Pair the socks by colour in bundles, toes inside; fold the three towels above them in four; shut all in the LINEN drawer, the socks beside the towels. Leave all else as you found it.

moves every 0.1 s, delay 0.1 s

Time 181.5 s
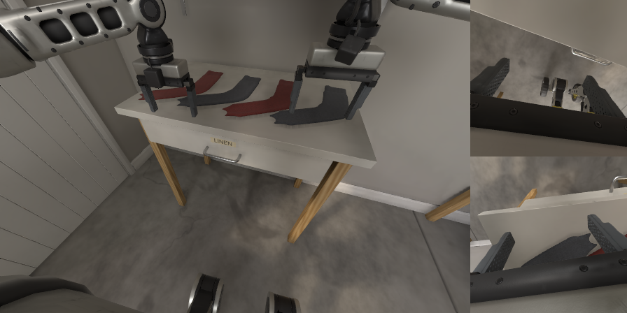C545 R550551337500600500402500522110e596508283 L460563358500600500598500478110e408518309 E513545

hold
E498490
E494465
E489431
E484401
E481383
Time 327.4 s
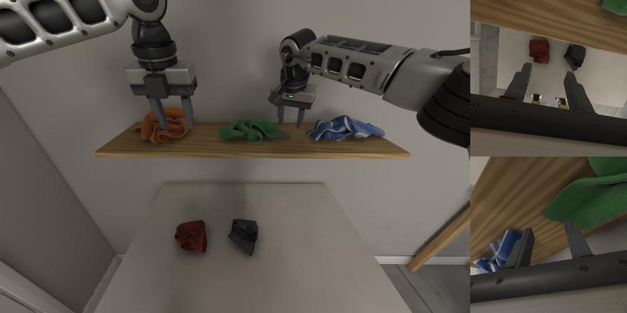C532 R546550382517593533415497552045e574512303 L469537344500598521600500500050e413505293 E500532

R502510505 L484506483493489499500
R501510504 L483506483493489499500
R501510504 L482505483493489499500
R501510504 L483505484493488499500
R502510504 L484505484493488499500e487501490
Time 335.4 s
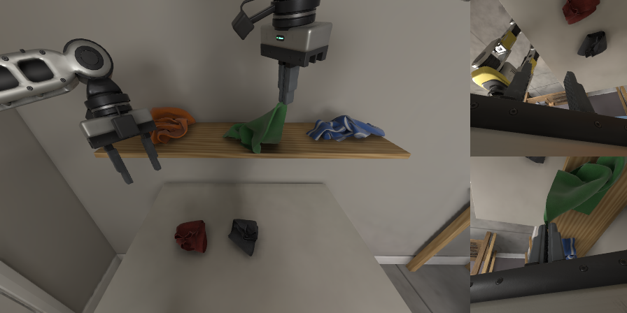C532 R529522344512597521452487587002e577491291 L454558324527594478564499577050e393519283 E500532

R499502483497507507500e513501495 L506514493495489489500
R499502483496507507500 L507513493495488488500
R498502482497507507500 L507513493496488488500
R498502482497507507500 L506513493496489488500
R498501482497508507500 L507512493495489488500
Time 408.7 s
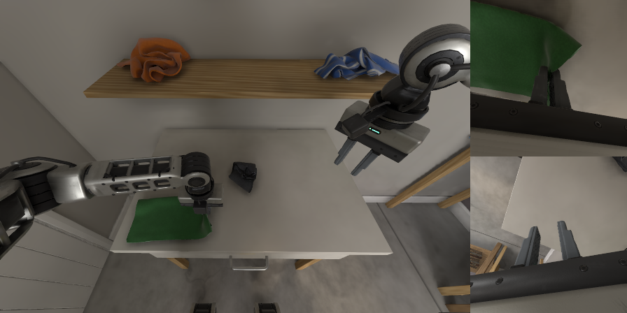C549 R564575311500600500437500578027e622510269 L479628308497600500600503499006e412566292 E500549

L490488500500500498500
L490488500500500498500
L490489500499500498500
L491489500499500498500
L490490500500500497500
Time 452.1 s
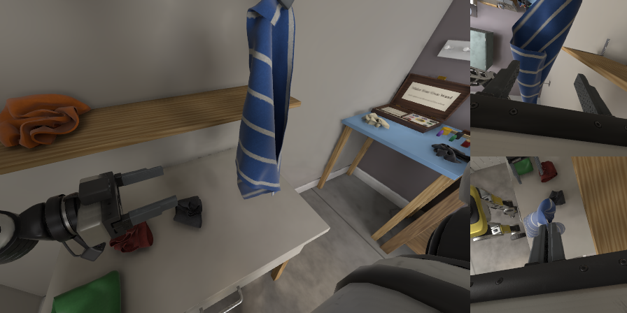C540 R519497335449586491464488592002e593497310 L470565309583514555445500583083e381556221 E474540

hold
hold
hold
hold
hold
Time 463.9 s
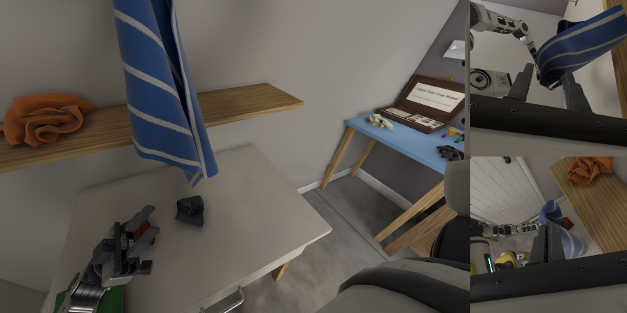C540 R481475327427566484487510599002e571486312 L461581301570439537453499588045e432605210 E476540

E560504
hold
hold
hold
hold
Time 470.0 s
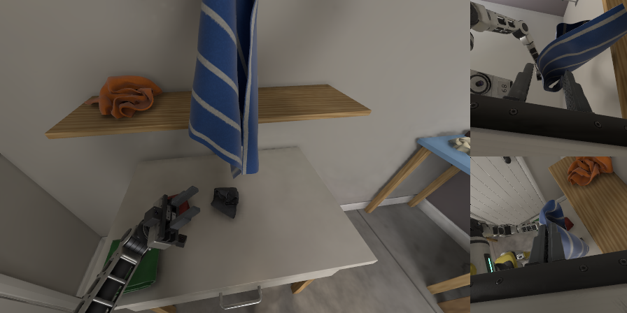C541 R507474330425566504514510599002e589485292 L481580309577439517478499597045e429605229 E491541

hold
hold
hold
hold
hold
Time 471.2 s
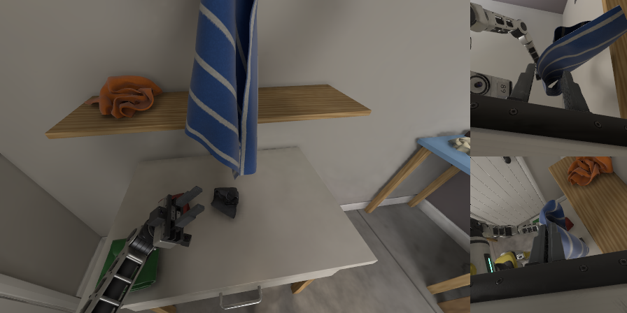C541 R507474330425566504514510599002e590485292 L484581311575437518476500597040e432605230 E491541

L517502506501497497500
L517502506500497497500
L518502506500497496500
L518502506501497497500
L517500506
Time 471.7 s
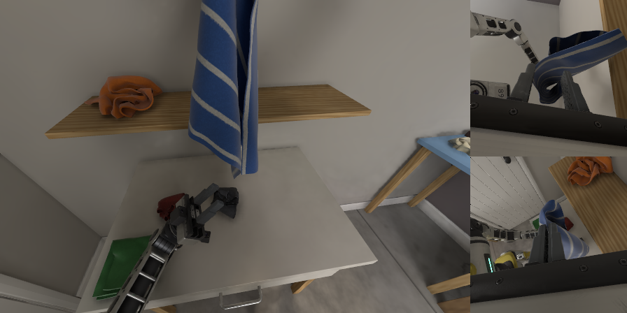C541 R507474330425566504514510599002e589485292 L494582314570432522470501596040e442607232 E491541

L517498505
L517498505
L517498505
L517498505e505499508
L517498505e500499509
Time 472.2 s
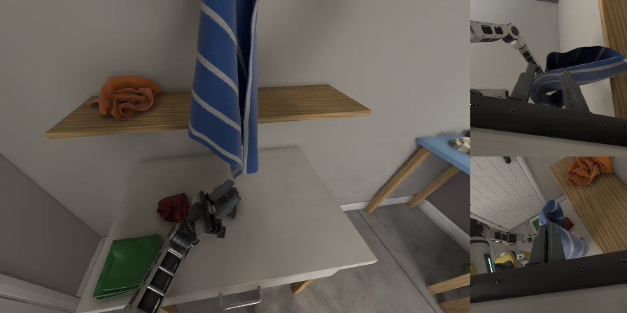C541 R507474330425566504514510599002e589485292 L504581317569431522469500595040e448606236 E491541

L517499505e498499510
L516499505e499499510
L509499503e499499506
Le499499502
L500500500
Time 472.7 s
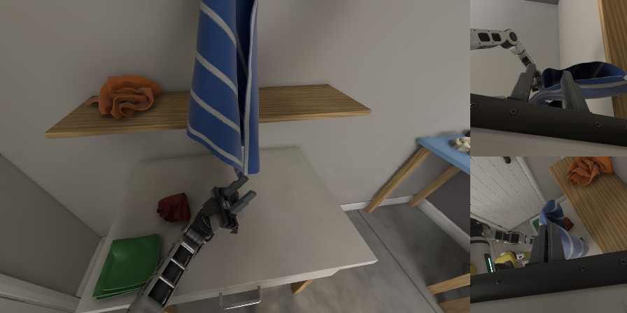C541 R507474330425566504514510599002e589485292 L512580319569431522469500595040e448606241 E491541

hold
hold
hold
hold
hold
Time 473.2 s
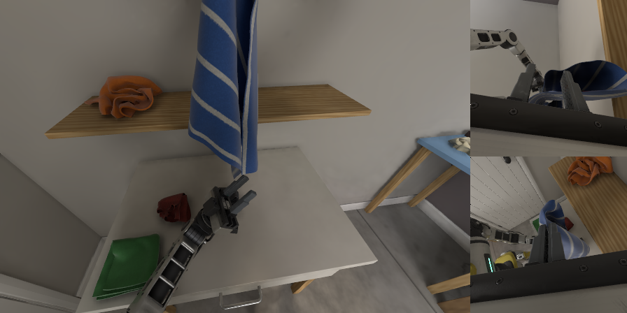C541 R507474330425566504514510599002e589485292 L512581319569431522469500595040e448606241 E491541

hold
hold
hold
hold
hold
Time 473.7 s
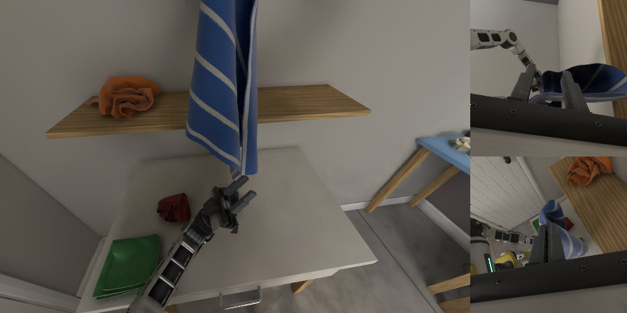C541 R507474330425566504514510599002e589485292 L512580319569431522469500595040e448606241 E491541

hold
hold
hold
hold
hold
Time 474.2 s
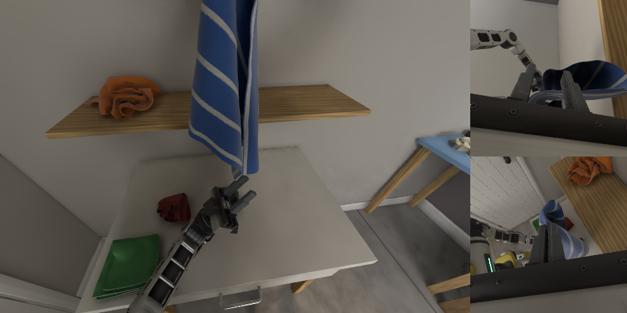C541 R507474330425566504514510599002e589485292 L512581319569431522469500595040e448606241 E491541

hold
hold
hold
hold
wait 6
L500495499500500498494
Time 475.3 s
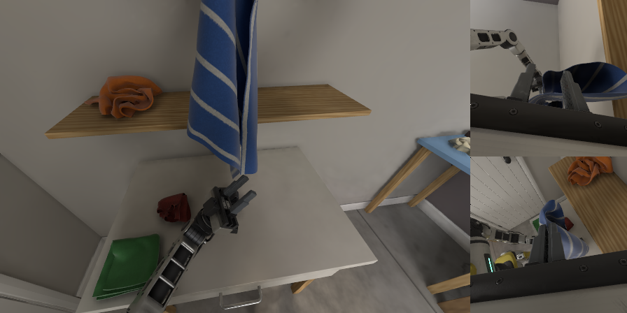C541 R507474330425566504514510599002e589485292 L512580319569431522469500595040e448606241 E491541

L500490499501500497500
L500488499501500496500e501500501
L500487499501500496500e498500502
L500488499501500497500
L500488500501500497500
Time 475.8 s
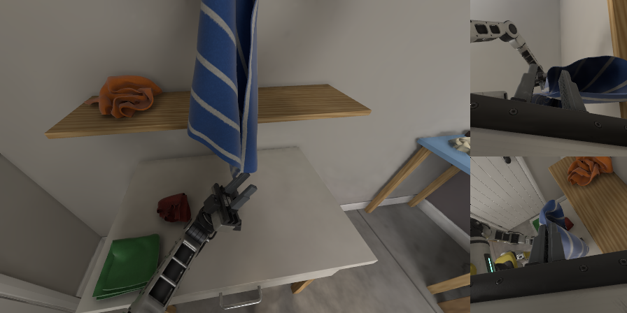C541 R507474330425566504514510599002e589485292 L512575319564426521469500595034e449606241 E491541

L500488500501500497500
L500488499501500497500e499499503
L500488499501500496500e497499504
L500489499501500496500e499500503
L500489499501500497500e501500502
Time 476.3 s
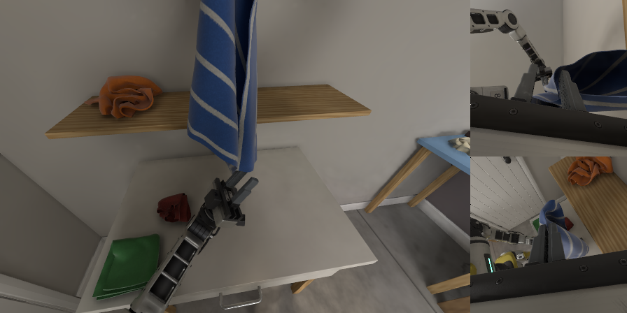C541 R507474330425566504514510599002e590485292 L512568319559422520469501595034e449605242 E491541

L501489499501500497500
L500493500
hold
hold
hold
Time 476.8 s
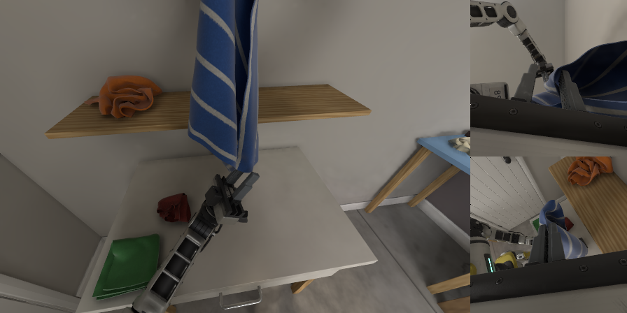C541 R507474330425566504514510599002e589485292 L512565318557420519469501595034e450605243 E491541

hold
hold
hold
hold
hold
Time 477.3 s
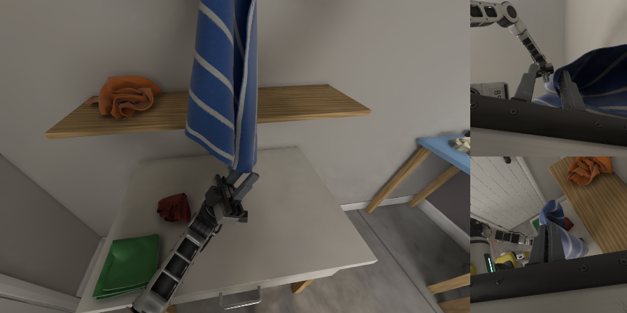C541 R507474330425566504514510599002e589485292 L512565318557420519469501595034e450605243 E491541

L500499500500500500467
hold
hold
hold
hold
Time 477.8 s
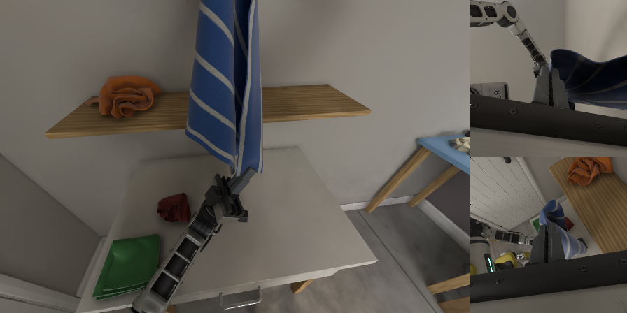C541 R507474330425566504514510599002e589485292 L512564318557420519469501595002e450605243 E491541

hold
hold
hold
hold
hold
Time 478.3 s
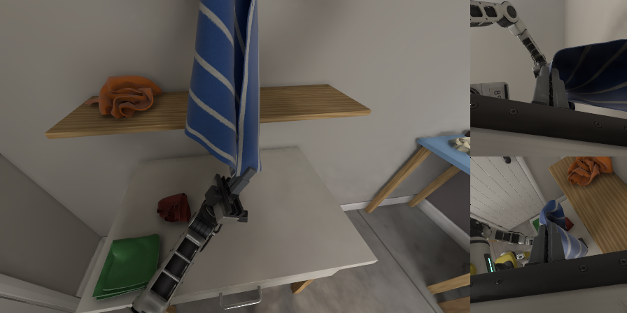C541 R507474330425566504514510599002e589485292 L512564318557420519469501595002e450605243 E491541

hold
hold
hold
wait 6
R507503500495503498500 L499500499499500503500
R515507500491507497500 L498499499498500507500e491501495
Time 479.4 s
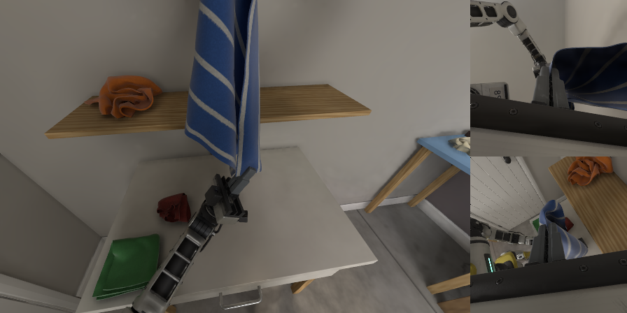C541 R507475330425566504514511598002e589485292 L512564318557420519469501595002e450605243 E491541

R518509501489509497500 L498499499498501508500
R518509500489510496500 L498498499498501508500e489501496
R518509501489510496500 L497499500498501508500
R518509500489509496500 L497499500498500508500e489500496
R518508500489509496500 L498499499497500508500
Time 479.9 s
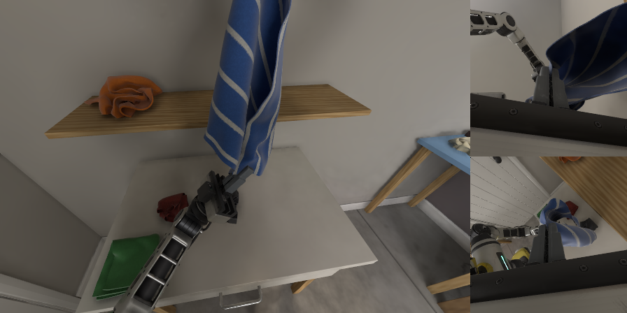C541 R517479330430572502532529590002e594486290 L510564318569431521471500596002e444606241 E491541

R518508500490509496500 L497498499497501508500e488499498
R517508500490509497500 L497498499498501508500
R517509500489509497500 L497499500498501508500
R518509500489510496500 L497499500498501508500
R517508500489510496500 L497499499498501508500
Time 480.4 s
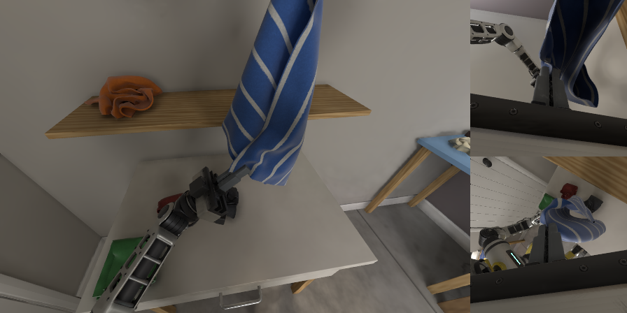C541 R527484330435576498549544575002e598488288 L509563318579443523472500596002e436605240 E491541

R517509500489509496500 L498499499498501508500
R518509500490509497500 L497499499497501508500
R518508500490509497500 L497499499497501508500
R517508499489509496500 L497499499498501508500
R517508500489509496500 L497498499498501508500
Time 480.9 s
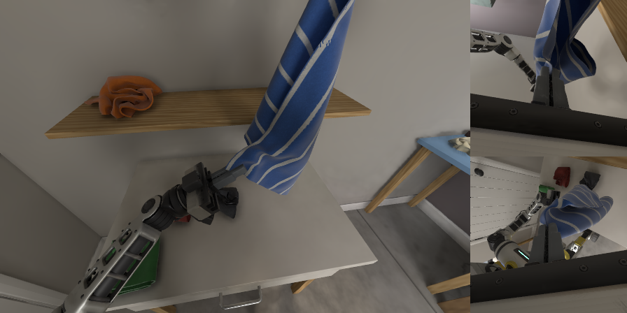C541 R537489330440580494564553555002e601490286 L507562317587458524473500596002e424601243 E491541

R517508500490510496500e505501495 L497499499498500508500
R516510499491511497500e508502493 L498499499498500508500
R514511497493511497500 L498498498498501507500
R513512498493511497500 L498498497498501507500
R512512498493512497500 L498498497498501508500
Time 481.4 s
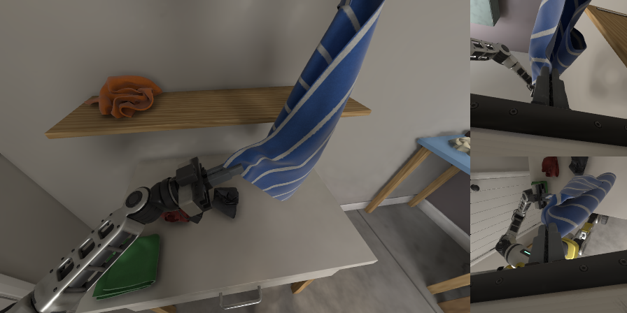C541 R545494329443582491577556531002e605491283 L506561316593472524474500597002e413595248 E491541

R512513498493512497500 L499498497498501508500
R513512497494512497500 L499499498499501508500
R514512497494512496500 L498499498499501508500
R513512497493512496500 L498498497498501507500
R513512497493511497500 L498498497498501507500
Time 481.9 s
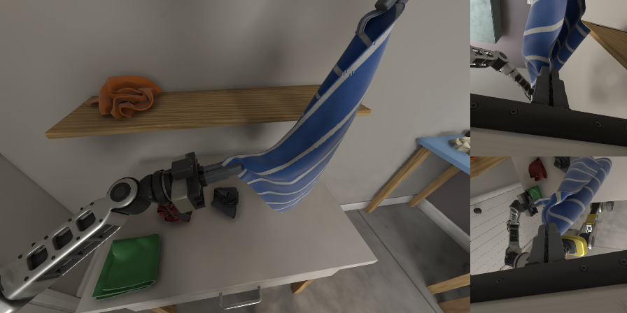C541 R553501328447584494584554505002e611495279 L505560315596487524476499597002e402586253 E491541

R512511498494511497500 L498499498498501507500
R508507499496507498500 L499499499499501505500
hold
hold
hold
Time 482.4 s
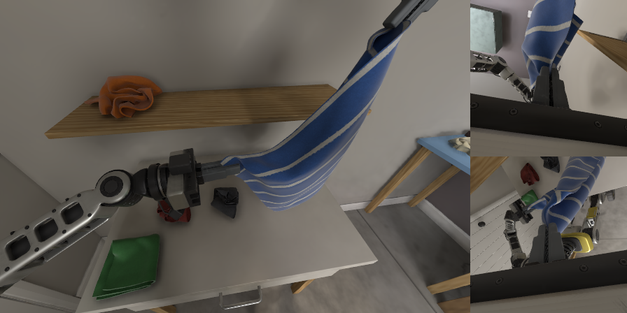C541 R557505327449586494586551490002e614498277 L505560314597496523477499597002e397578257 E491541

hold
R505505499497505499500 L499500498499501503500
R511510497494510498500 L498499497498501507500
R514512497493512497500 L498498497498501508500
R514512497494512496500e507504491 L498498498498501508500
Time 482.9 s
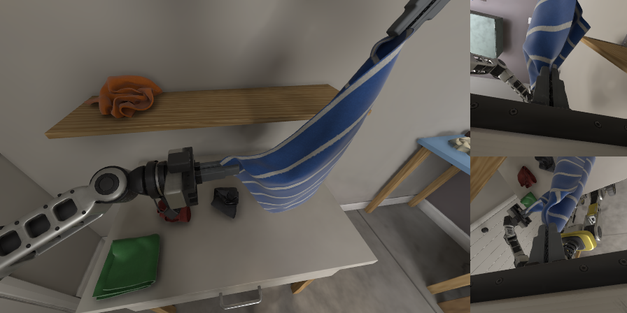C541 R560508326450586494585548479002e615499276 L504560313598503522478499598002e394574259 E491541

R513512497494512496500 L498498498498501508500e490476510
R512512497493512497500 L498498497499501508500
R513513498493512497500 L498498497499501507500
R513512497493512497500 L498498497498501507500
R513512496493512497500 L498498497498501508500
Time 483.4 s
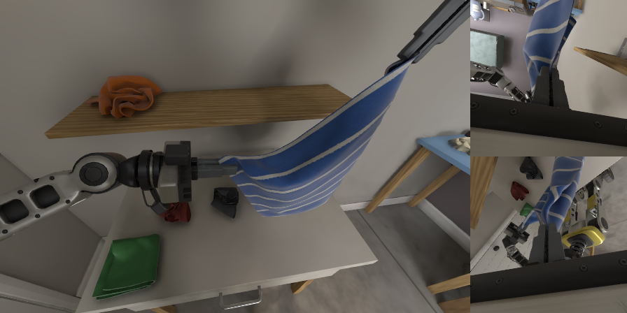C541 R567515325454588494580539454002e619502272 L503559312596517520480499598002e390562263 E491541

R513512497493512497500e506511497 L497499497498501508500
R513515497493512498500e508516496 L498499497498501509500
R512519496493513498500 L500498496498501510500
R512520495493513499500 L501497495498501511500
R512519495494513499500 L500498495498501511500
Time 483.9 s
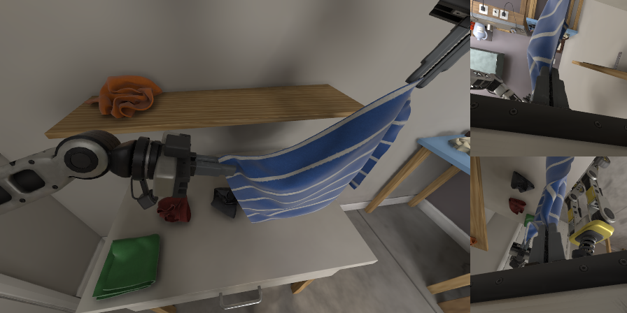C541 R574524323456589493568528432002e623510270 L502558310592534517482500598002e388553267 E491541

R512520495494514499500 L499498495498501510500
R512520495493514499500 L499498495499501510500
R513519495493513499500 L500497494499501511500
R512519495493513499500 L500497494498501511500e504480511
R511519496493513500500 L500498495498501510500e504478510
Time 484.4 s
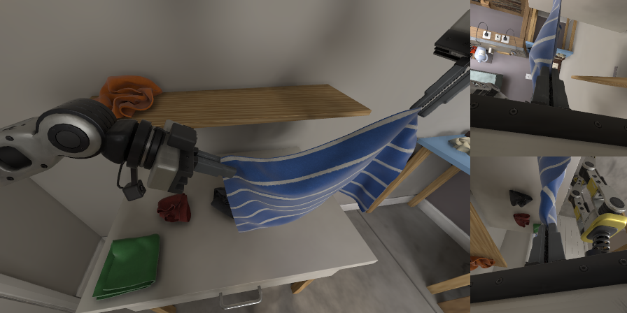C541 R581535320455589493548517414002e627519265 L502556307583553515483499599002e390545273 E491541

R511518496494512500500 L500498495498502509500e503462508
R512518496494512499500 L500498495498502509500e504445504
R512519495494513499500 L499497496498501510500e505445501
R512520495493513499500 L498497496498501511500e510454501
R512519495493513499500 L498497495499501511500e511461500
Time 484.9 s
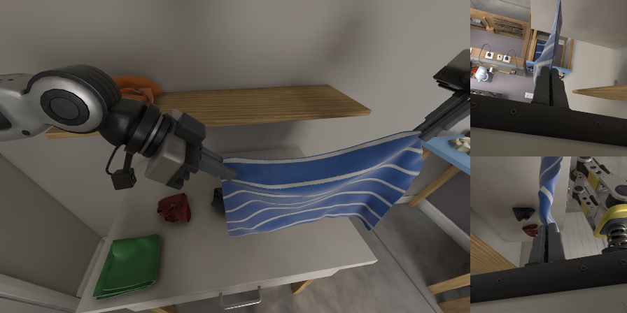C541 R587545317454589493525505403002e630529260 L502555305572568511485500599002e392522277 E491541

R508513497495509499500 L499498497499500507500e508475500
R503505498498504500500 L500499499
R500501500
hold
hold
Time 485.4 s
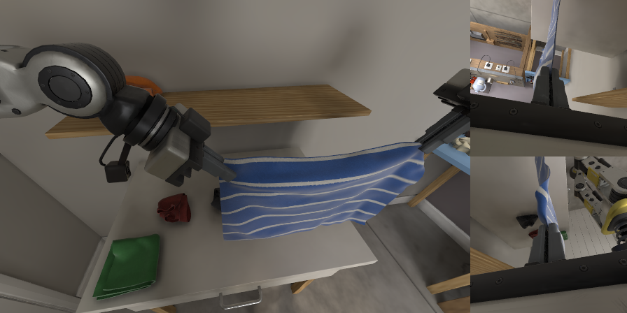C541 R590550316454588493514500401002e630534257 L501555303566574510486500599002e396511277 E491541

hold
hold
hold
E498503
E489515
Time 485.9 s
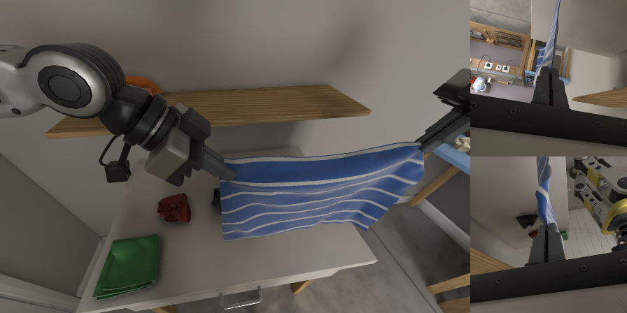C541 R590550316454588493514500401002e630534257 L501555303566574510486500599002e396511277 E491541

E479529
E476532
hold
hold
hold
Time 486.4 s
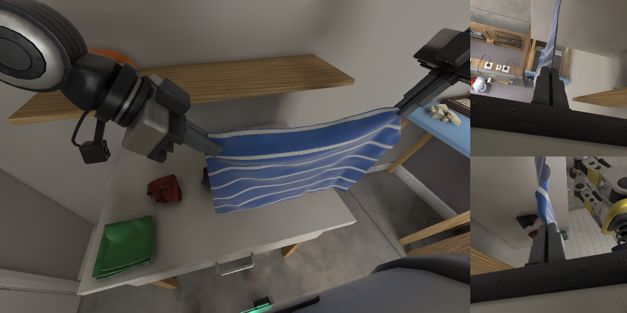C548 R582548325455588489523500403002e628532270 L495553304565574516477500597002e392509268 E486548

hold
hold
hold
hold
hold
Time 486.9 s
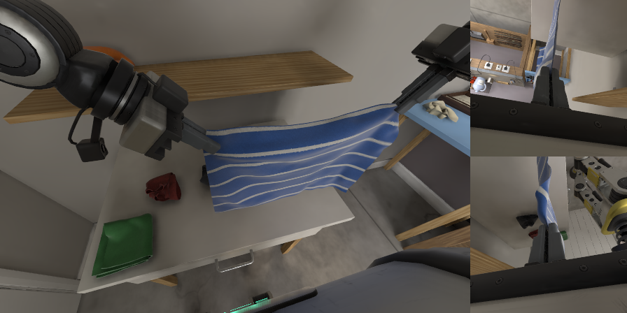C549 R582548326455588489524500403002e627532271 L494553304565574516476500597002e392509268 E486549

hold
hold
hold
hold
hold
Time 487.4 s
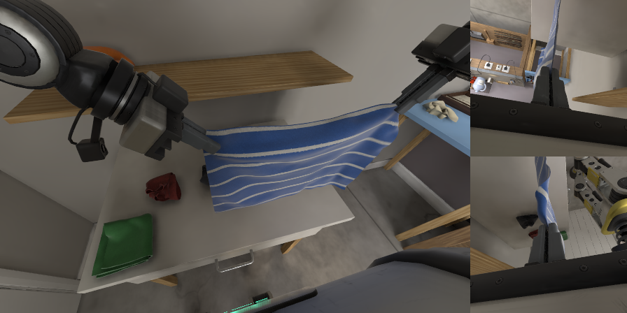C549 R582548326455588489524500403002e627532271 L494553304565574516476500597002e392509268 E486549

R501502495 L500501494500502501500
R502504489 L501503488500504501500
R502504487 L501504486500505501500
R501504487e502508491 L501504487500505502500
R501504488 L501504488500505502500
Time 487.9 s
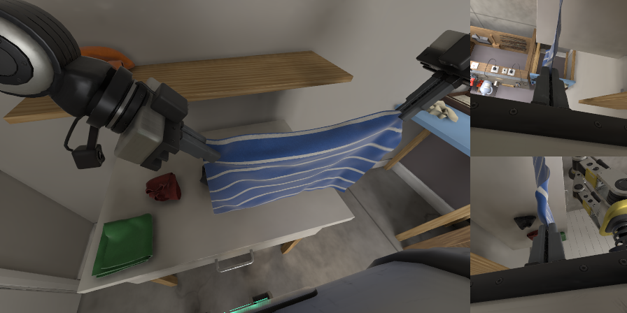C549 R582550321455588489524500403002e628536268 L495554300565575512482500598002e392509267 E486549

R502504487 L501504487500505501500
R502504487 L501504487499504501500
R502505487 L501504487499504501500
R502504488e501508489 L501504487500505501500
R502504488e501505489 L500504487500505501500
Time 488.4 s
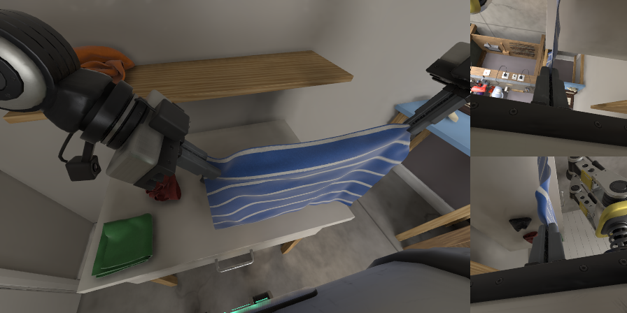C549 R583552314455588489524500403002e629541263 L495556293564577507490500599002e392510267 E486549

R501505487500500500500e501506487 L500504487500504501500
R501504487e501507486 L501504488500504501500
R502504488e500507488 L501504488500504502500
R502504488e500506488 L501504487499505502500
R502504488e500506487 L501504487499505501500
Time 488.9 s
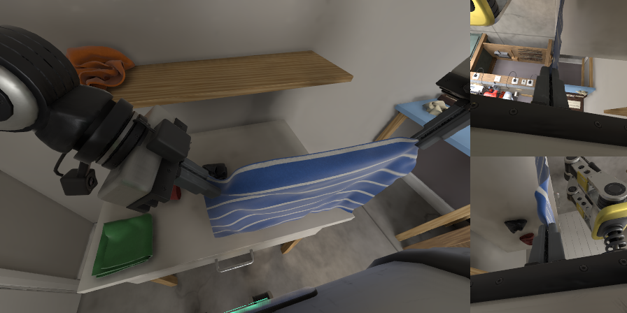C549 R584555307455588489524500403002e629544256 L496558286562578502498499600002e391510267 E486549

R502505488e500506486 L500504487500504501500
R501506491e500504488 L500506491
R501508494e500502490 L501508494
R501509496e500501490 L502509495
R501509496e500500489 L501509496
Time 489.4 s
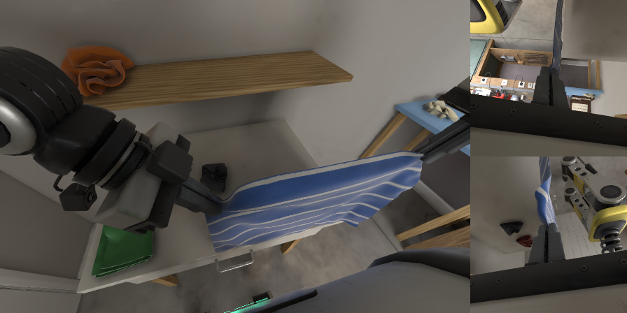C549 R585558302455588489524500403002e629546250 L496561280561579499503500600002e392510268 E486549

R502509496e500501488 L501509496
R501509496e500501488 L501509496
R501509496e500500489 L500509496
R501509496e499500490 L500508495e501498500
R501508496e499500490 L501508495e504489500
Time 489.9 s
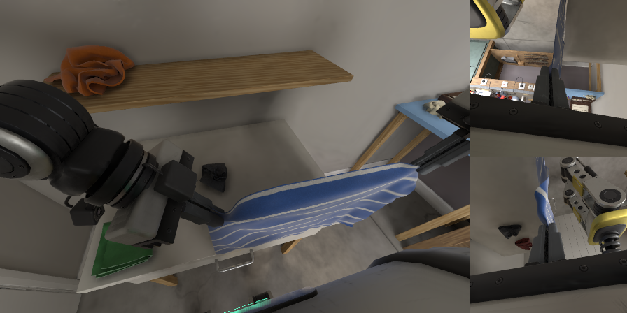C549 R585563300455588489524500403002e628546244 L497566278561579499503500600002e392512269 E486549

R501508496e499498490 L501509496e506485500
R501509498e500497492 L500510499e504492501
R500509501e500497496 L499509501
R500506502e501497496 L499505502
hold
